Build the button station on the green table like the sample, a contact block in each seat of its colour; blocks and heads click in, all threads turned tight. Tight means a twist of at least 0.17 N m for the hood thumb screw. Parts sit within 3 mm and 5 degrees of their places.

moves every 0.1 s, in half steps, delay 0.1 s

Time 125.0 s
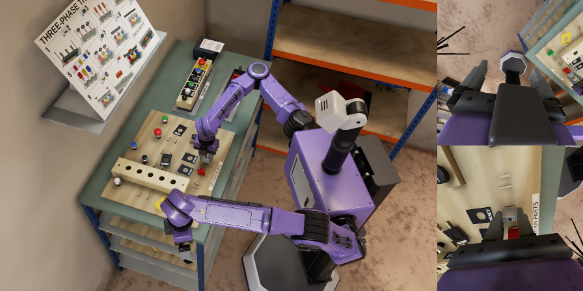C554 R492843482500600500594500467031e545784547 L476775363500600500483500599094e559729352

R515426562
R526432605
R535446636
R539460654
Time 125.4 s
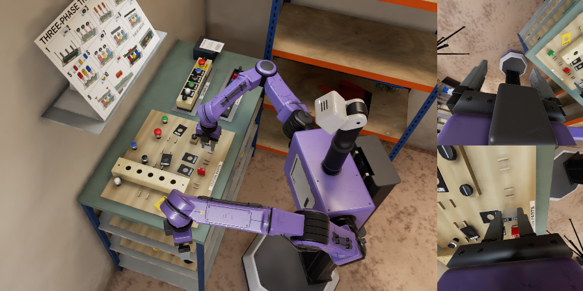C554 R495831493499600499594501467031e553783551 L476776362500600500483500599094e559729352

R539470660
R539476662
R540478664503502497500
R543478665
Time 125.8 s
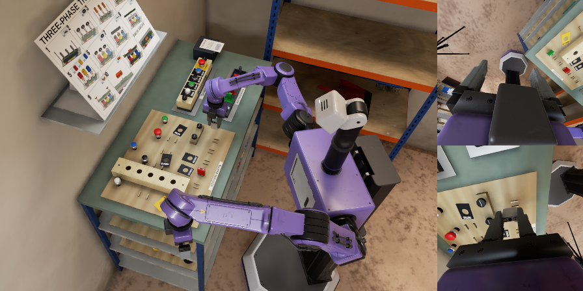C554 R502826519499600499594500467031e573791556 L476775363500600500483500599094e559729352

R543480665
R541488661
R540502658
R534524634
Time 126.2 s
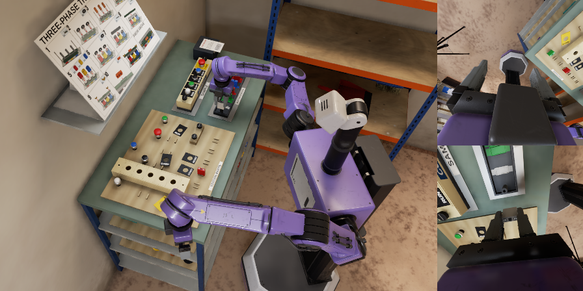C554 R509823546500600499594500466031e586796556 L476775363500600500483500599094e559729352

R526552599
R514570559
R508574529
R501560510501500502500
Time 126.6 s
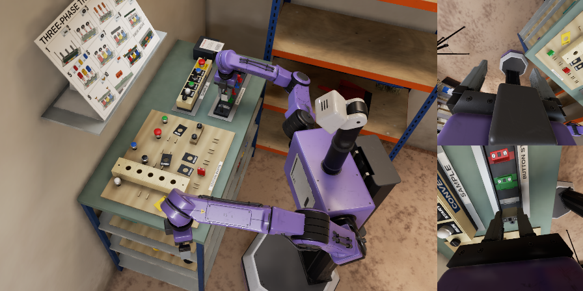C554 R513831562500600499594499466031e591802554 L476775363500600500483500599094e559729352

R501542502
R500524500
hold
hold
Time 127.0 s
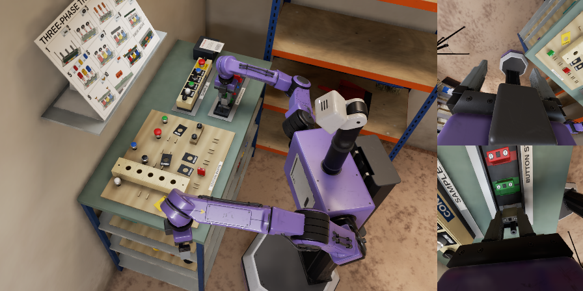C554 R513839563500600500594500466031e593807553 L476775363500600500483500599094e559729352

hold
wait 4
R502512499
R502524499
R502528499
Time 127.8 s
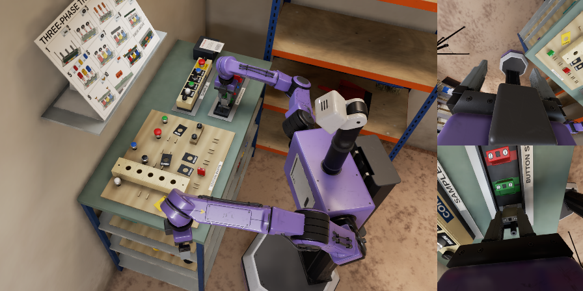C554 R513840563500600500594500466031e593807553 L476775363500600500483500599094e559729352

R500522500
R500520500
R501520502499502498500
R499524504
